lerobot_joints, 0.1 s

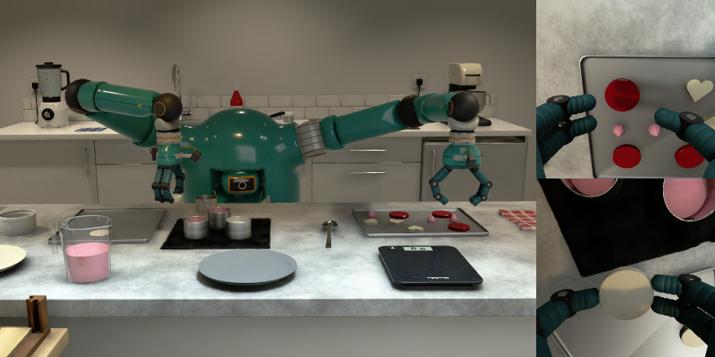R joints 144 68 -98 107 117 -84 77, 473 -146 73, 0 0 -100, 97 -23 0, 46, tips 0 -32 130, 12 30 131, -12 31 131. L joints 132 95 -102 64 -73 96 -96, 517 566 72, 1 0 -100, -2 -100 0, 54, tips 0 36 133, 12 -35 134, -12 -35 134. Torso joints 374. Base. Camera 2003 127 448, -98 -2 -21, -2 100 -1
{"right_j1.pos": 143.9, "right_j2.pos": 68.4, "right_j3.pos": -98.1, "right_j4.pos": 107.2, "right_j5.pos": 116.9, "right_j6.pos": -83.9, "right_j7.pos": 77.2, "right_grip.pos": 36, "right_thumb_x.pos": 0.0, "right_thumb_y.pos": -32.2, "right_thumb_z.pos": 129.7, "right_index_x.pos": 11.5, "right_index_y.pos": 30.5, "right_index_z.pos": 130.7, "right_middle_x.pos": -11.5, "right_middle_y.pos": 30.7, "right_middle_z.pos": 130.8, "left_j1.pos": 131.8, "left_j2.pos": 95.0, "left_j3.pos": -101.9, "left_j4.pos": 63.8, "left_j5.pos": -73.4, "left_j6.pos": 95.5, "left_j7.pos": -96.5, "left_grip.pos": 43, "left_thumb_x.pos": 0.0, "left_thumb_y.pos": 36.0, "left_thumb_z.pos": 133.3, "left_index_x.pos": 11.5, "left_index_y.pos": -35.1, "left_index_z.pos": 134.5, "left_middle_x.pos": -11.5, "left_middle_y.pos": -35.1, "left_middle_z.pos": 134.5, "t1.pos": 374.0, "forward.pos": 0.0, "left.pos": 0.0, "turn_left.pos": 0.0}

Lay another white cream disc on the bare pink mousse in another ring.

{"right_j1.pos": 144.2, "right_j2.pos": 60.8, "right_j3.pos": -96.9, "right_j4.pos": 104.1, "right_j5.pos": 118.1, "right_j6.pos": -82.3, "right_j7.pos": 81.6, "right_grip.pos": 35, "right_thumb_x.pos": 0.0, "right_thumb_y.pos": -31.1, "right_thumb_z.pos": 129.4, "right_index_x.pos": 11.5, "right_index_y.pos": 29.5, "right_index_z.pos": 130.7, "right_middle_x.pos": -11.5, "right_middle_y.pos": 29.6, "right_middle_z.pos": 130.3, "left_j1.pos": 131.9, "left_j2.pos": 95.0, "left_j3.pos": -101.8, "left_j4.pos": 63.8, "left_j5.pos": -73.4, "left_j6.pos": 95.6, "left_j7.pos": -96.5, "left_grip.pos": 43, "left_thumb_x.pos": 0.0, "left_thumb_y.pos": 35.5, "left_thumb_z.pos": 133.5, "left_index_x.pos": 11.5, "left_index_y.pos": -35.2, "left_index_z.pos": 134.4, "left_middle_x.pos": -11.5, "left_middle_y.pos": -35.2, "left_middle_z.pos": 134.4, "t1.pos": 373.6, "forward.pos": -0.2, "left.pos": 0.0, "turn_left.pos": 0.0}
